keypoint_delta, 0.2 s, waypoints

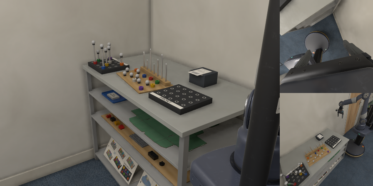R 547 275 947, 0 100 0, 93 0 36, 110. Base. Camera 556, -1 39 92, 100 2 0

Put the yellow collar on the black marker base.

R500501503500500500500500500 B515557448
